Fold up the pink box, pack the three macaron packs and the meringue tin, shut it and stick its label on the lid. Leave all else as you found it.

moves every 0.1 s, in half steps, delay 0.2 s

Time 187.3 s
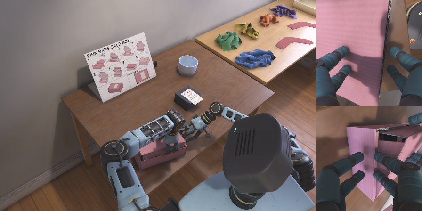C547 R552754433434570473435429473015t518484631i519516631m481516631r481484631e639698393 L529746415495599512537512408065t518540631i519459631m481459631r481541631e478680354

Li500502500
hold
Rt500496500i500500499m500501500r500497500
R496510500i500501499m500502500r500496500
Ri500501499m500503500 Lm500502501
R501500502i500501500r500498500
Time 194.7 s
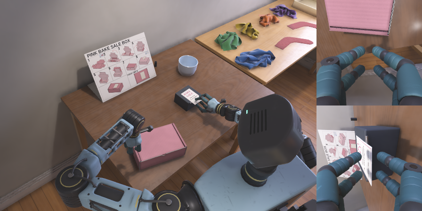C547 R579755498436534569523594475024t518480631i519520631m481520631r481480631e655705402 L487732400494599512542514410007t518511631i519487632m481487631r481514631e454671326

Lt500500499i500501500m500502500r500498500
Lt500501500
Lt500502501r500501501
Rt500505500i500496500m500496500r500505500 Li500499500
hold
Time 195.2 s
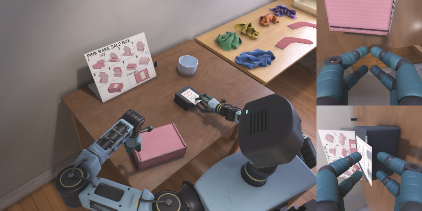C547 R579755498436534569523594475024t518480631i519520631m481520631r481480631e655705402 L487732400494599512542514410004t518510631i519490631m481490631r481510631e454671326

Rt500505500i500496500m500496500
Rt500505500i500496500m500496500r500505500
Rt500505500i500496500m500496500r500505500
Rt500505500i500496500m500496500r500505500
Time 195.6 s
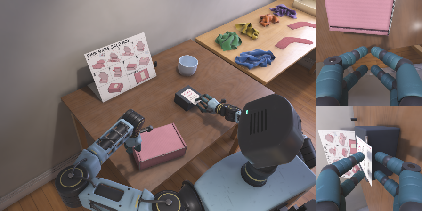C547 R579755498436534569523594475014t518486631i519516631m481516631r481485631e655705402 L487732400494599512542514410004t518510631i519490631m481490631r481510631e454671326

Rt500505500i500496500m500496500r500505500
Rt500505500i500496500m500496500r500505500
Rt500505500i500496500m500496500r500505500
Rt500504500i500496500m500496500r500505500
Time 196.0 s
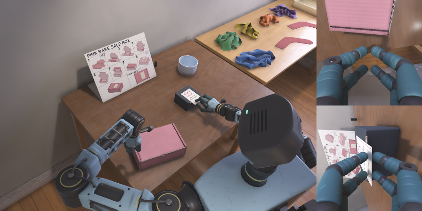C547 R579755498436534569523594475003t518492631i519512631m481511631r481490631e655705402 L487732400494599512542514410004t518510631i519490631m481490631r481510631e454671326

Rt500501500i500496500m500496500r500504500
Ri500501500m500495500r500501500
Rt500504498i500496498m500496498r500504498
Rt500508496i500492496m500492496r500509495
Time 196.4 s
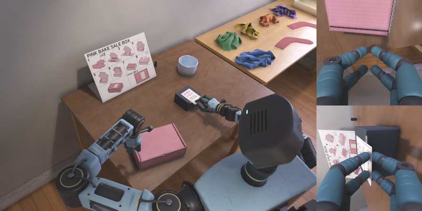C547 R579754498436534569523594475000t518494632i519509631m481509631r481493632e655705402 L487732400494599512542514410004t518510631i519490631m481490631r481510631e454671326

Rt500510495i500487494m500488494r500514493
Rm500488494
R501498497i500489495r500512494 L505500504
R502490496 L519506538500502500500
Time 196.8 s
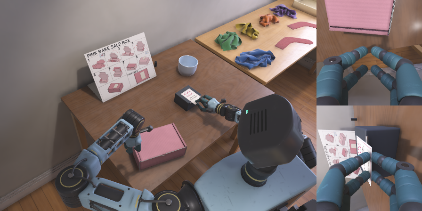C547 R579754498436534569523594475000t518495631i519508630m481508631r481495631e654705402 L487732400494599512542514410004t518510631i519490631m481490631r481510631e454671326

R504480495 L537512574500504500500
R508462490 L551516603500506500500
R512446485 L558518615501506502500
R519428481 L560516618503506501500
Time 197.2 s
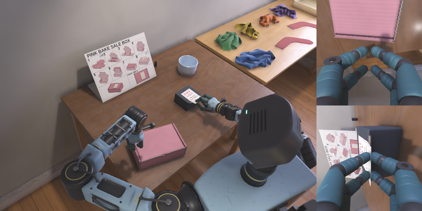C547 R579752498436534569523594475000t518496630i519508630m481507630r481495630e656703402 L492733410495599512541513409004t518510631i519490631m481490631r481510631e458673336

R516422480 L557516613503506501500
R511422476 L540512581
R501430468
R475442442497506499500
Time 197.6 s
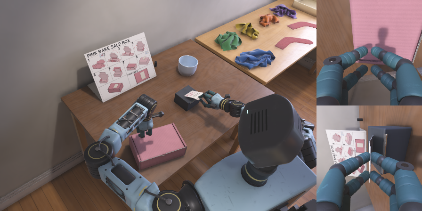C547 R582740495437534570523594475000t518496630i519508630m481507630r481495630e665694403 L501736428495599511538512408004t518510631i519490631m481490631r481510631e471675352

R449456412493512497500
R423472386492518495500
R409484371491522494500
R400490364491522494500
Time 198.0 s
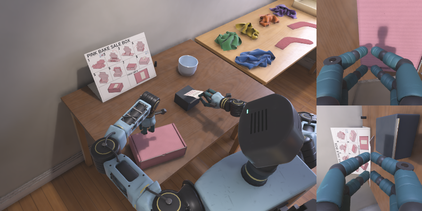C547 R576732483441536572523593471000t518496630i519508630m481507630r481495630e669687403 L502737430495599512537513408004t518510631i519490631m481490631r481510631e472675354

R398494361489522493500
R397494359489522493500
R396494358490524495500 L501498497
R395492360491524494500
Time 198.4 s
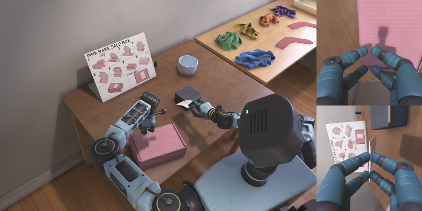C547 R559731462452543577522590463000t518496630i519508630m481507630r481495630e660695406 L502737430495599513537514408004t518510631i519490631m481490631r481510631e472675354

R395494360491522494500
R400500364492518495500
R405508368495514496500
R413516373
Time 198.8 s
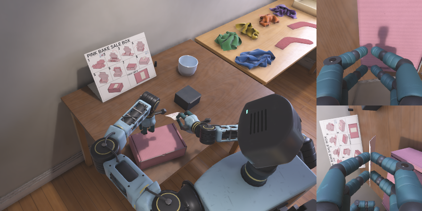C547 R542731439464548580519588456000t518496630i519508630m481507630r481495630e637708407 L502737430495599513537514408004t518510631i519490631m481490631r481510631e472675354

R421522382499504498500
R445518417
hold
hold
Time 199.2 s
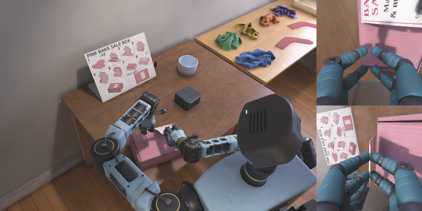C547 R528734421468549581519587454000t518496630i519508630m481507630r481495630e618715400 L502737430495599513537514408004t518510631i519490631m481490631r481510631e472675354

hold
hold
hold
R500514493 L524504508e517498515
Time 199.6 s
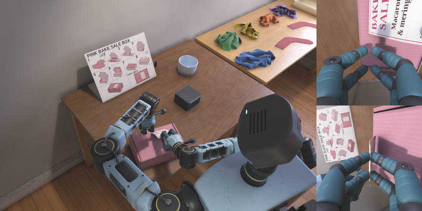C547 R527735419468550581519587454000t518496630i519508630m481507630r481495630e616715399 L502737430495599513537514408004t518510631i519490631m481490631r481510631e472675354

R499530487 L547508518e533502529
R501542483 L563512524e542500537
R504544483 L565516525501502502500e547508537
R505540485 L560518524e546512532
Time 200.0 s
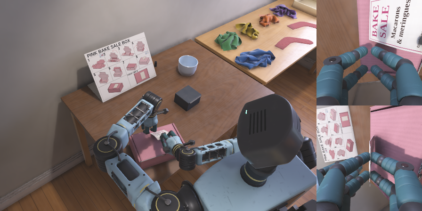C547 R526738417468550581519587454000t518496630i519508630m481507630r481495630e616716398 L507738432495599512537513408004t518510631i519490631m481490631r481510631e476675357

R505534485 L552524519e543514527
R504524488493500497500 L539528513
R503514493488500496500 L527534509
R502508499484500494500 L515538505
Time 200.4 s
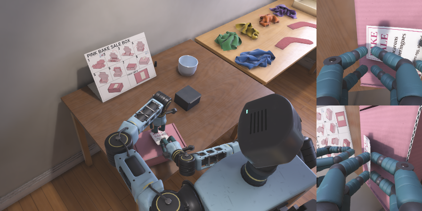C547 R527745415468550580519586454000t518496630i519508630m481507630r481495630e617718396 L516742436495599513537514408004t518510631i519490631m481490631r481510631e483677362

R500504500481500493500 L508540502
R500502500480500491500 L504532500
R502502499481500493500 L503526498
R502500499487500494500 L501520497
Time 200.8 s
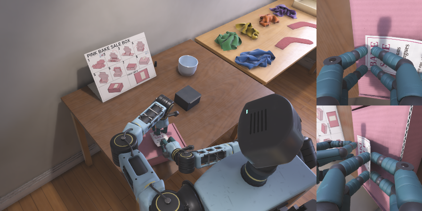C547 R527746415470559575522581445000t518496630i519508630m481507630r481495630e617718396 L518748437495599513537514408004t518510631i519490631m481490631r481510631e486680363

L501516497
L499512498
hold
hold
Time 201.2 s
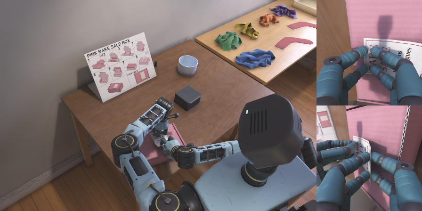C547 R527746415471564571524577441000t518496630i519508630m481507630r481495631e616717396 L519750436495599513537514408003t518509631i519490631m481490631r481509630e487681363

hold
R499498498493500497500t500504498i500495498m500494497r500506497 Lt500502501r500502502
R499498498485500495500t500501500i500501500m500499500r500499500
R500496500479500492500t500498500i500502500m500502500r500498500 Lr500502502
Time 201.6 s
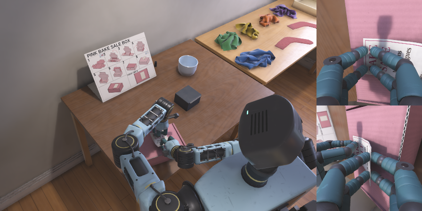C547 R527746415472565571524576440000t518496630i519508630m481507630r481495631e616717397 L519750436495599513537514408003t518509630i519490631m481490631r481509630e487682363

R500496500477500491500t500496500i500504500m500504500r500496500 Lr500503502
R500496500476500489500t500487500i500510500m500511500r500489500
R498498501476500489500t500483500i500515500m500516500r500486500 Lt500503502
R500496500477500491500t500488500i500510500m500517499
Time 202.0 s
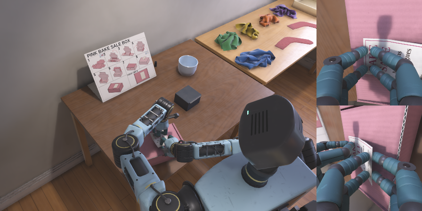C547 R527746415475574562528567431005t518491631i519512630m481511631r481491631e615717397 L519750436495599513537514408003t518509631i519490631m481490631r481509631e487682363

R501496497477500491500i500504500m500515499 Lr500503502
R504496491482500495500m500513499
R504496483
R507496477494498499500m500511500 Lr500503501
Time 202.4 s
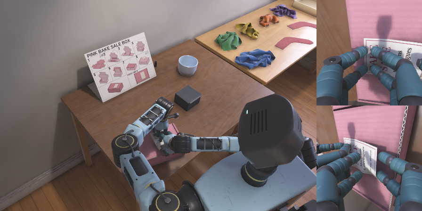C547 R527746416480582553530557423027t518479631i519522631m481521630r481479631e612716397 L519750437495599513537514408004t518510631i519490631m481490631r481510631e487681363

R509496473m500509501
R511498476m500495501e504510491
R509500480m500491501
R508500486 Lt501503501
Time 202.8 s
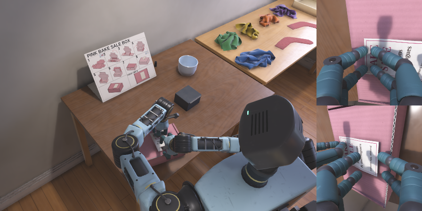C547 R528746412480584551531555422026t518479631i519521630m481530630r481479631e613717397 L519750436495599513536514408003t518509631i519490631m481490631r481510631e487682363

hold
hold
hold
R500500500
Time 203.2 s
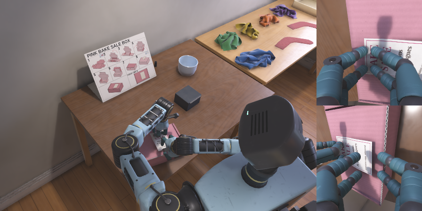C547 R529746410480584551531555422026t518479631i519521630m481521631r481479631e613717396 L519750436495599513537514408004t519510631i519490631m481490631r481510631e487682363

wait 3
R498500501
Lt500503501
R499502503
Lr500504502
hold
R500500500
hold
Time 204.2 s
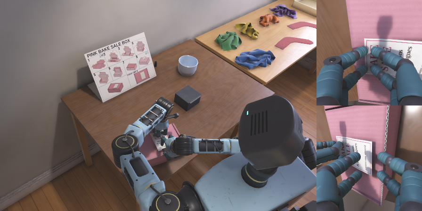C547 R529746410480584551531555422026t518479631i519521630m481521631r481479631e613717396 L519750436495599513537514408004t519510631i519490631m481490631r481510631e487682363

R505494490503500501500 L498510501
R514484474506500501500 L497510507
R537474472507500503500 L494508513
R565470487 L494508516
R592468515 L495508510
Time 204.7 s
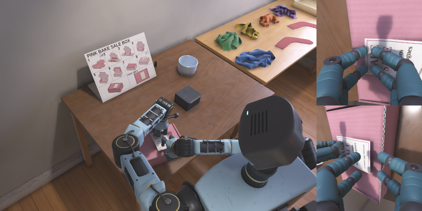C547 R531744407479582553531557424026t518479631i519521630m481521631r481479631e615718396 L518750437495599513537514408006t519512631i519490631m481490631r481511631e488682363

R611470536 L500510500r500500501
R621470549 L505510485t500499500r500499501
R628470552 L510510475502500499500r500498500
R608474543 L514508465r500499500
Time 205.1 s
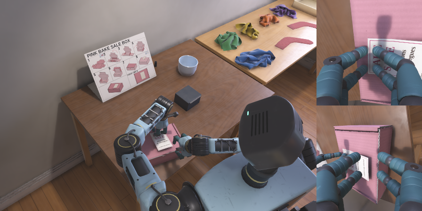C547 R548739411478582553530558424026t518479631i519521630m481521631r481479631e630716399 L518750437494599512537514408005t519511631i519490631m481490631r481512632e488682363

R568482525 L517508456t500502501r500502501e473500484
L520506449
L519506448r500504502
L517506449t501504502r500505502
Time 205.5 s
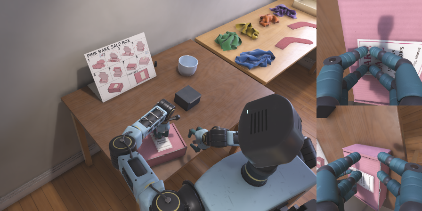C547 R561735416478582553530557424026t518479631i519521630m481521631r481479631e645712400 L521750432495599514537514408002t519508630i519490631m481490631r481507630e483682361

L517506449t501505502r500506503
L519506448t500506502r500507503
L520506449t500506502r500508503
L520506449t500506502
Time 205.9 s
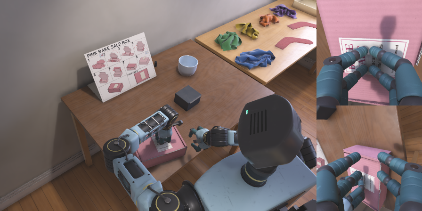C547 R561735417479582553530557424026t518479631i519521630m481521631r481479631e645712400 L524751424495599514537515408002t519508631i519490631m481490631r481507631e479682358

L520506449r500508502
L515506457t500505502r500508502
L510506470
Lr500507502
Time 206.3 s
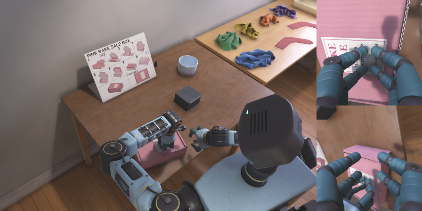C547 R561735416479582553530557424026t518479631i519521630m481521631r481479631e645712400 L527751417495599514537515408004t519510631i519490631m481490631r481510631e477683355

hold
Lt499504501
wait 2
Lr500506502
R501500497
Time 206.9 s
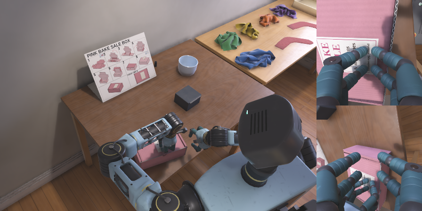C547 R562735416479582553530557424026t518479631i519521630m481521631r481479631e645712400 L527751415495599513537514408005t518511631i519490631m481490631r481510631e476683355

hold
Lt500503501
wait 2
Rt500493500i500507500m500507500r500493500 L500484496t500516501i500488500m500488500r500520501
L496462493t500525500i500482500m500482500r500529500e490476499
L479444482t500522499r500527499
L462438467t500507499r500507499
L440438450t500497499r500496499
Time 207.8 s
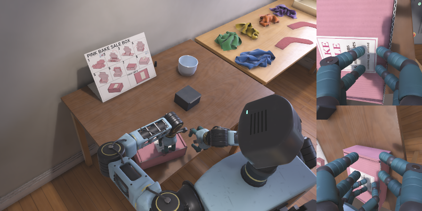C547 R562736417479582553530557424037t518473631i519526631m481526631r481474631e645712400 L527747415495599513537514408033t518528632i519479631m481479632r481529632e474680354

L427440440r500492500
L418442434
L414442431r500497500
L413442430
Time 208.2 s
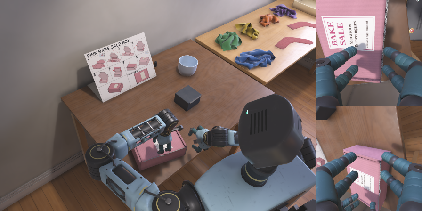C547 R562735416479582553530557424040t518472631i519528631m481528631r481472631e645712400 L517737407495599514537514408041t518529631i519472631m481472631r481530631e464675344

L417446432
L441460452e470476434
Re498504494 L468478473e486482466
hold
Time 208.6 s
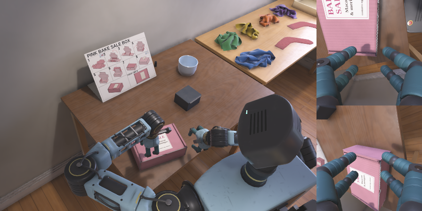C547 R561735416479582553530557424040t518472631i519528631m481528631r481472631e645712400 L503728397495599514537515408041t518529631i519472631m481472631r481528631e456671329

hold
hold
hold
hold
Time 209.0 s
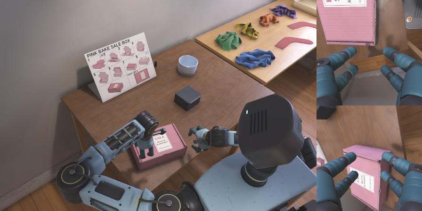C547 R561736416479582553530557424040t518472631i519528631m481528631r481472631e645712399 L500727395495599513537514408041t518529631i519472631m481472631r481528631e455670328

hold
hold
hold
hold
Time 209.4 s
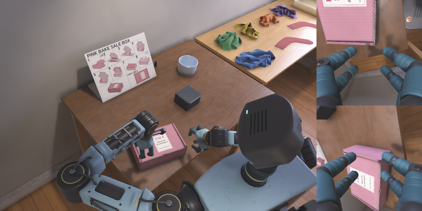C547 R561735416479582553530557424040t518472631i519528631m481528631r481472631e645712399 L500727395495599513537514408041t518529631i519472631m481472631r481528631e455670328

hold
hold
hold
